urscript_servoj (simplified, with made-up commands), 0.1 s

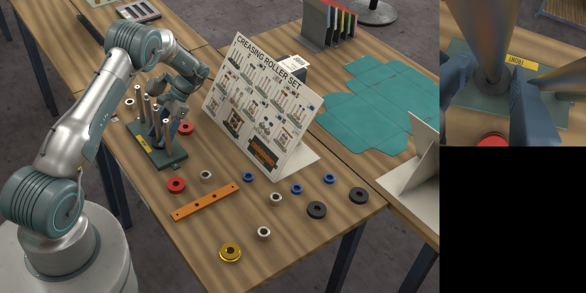R joints -20 63 76 20 78 21, 492 259 46, -64 12 -76, 19 98 0, 58. Torso joints 253. Base. Camera -122 -680 1111, 49 50 -71, 72 -70 0
servoj([-0.3530, 1.0924, 1.3224, 0.3479, 1.3693, 0.3585])
rq_move(92)
set_torso([0.253])
set_base([0.000, 0.000, 0.0000])

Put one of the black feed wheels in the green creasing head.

servoj([-0.3277, 1.0796, 1.2208, 0.3245, 1.4798, 0.3694])
rq_move(64)
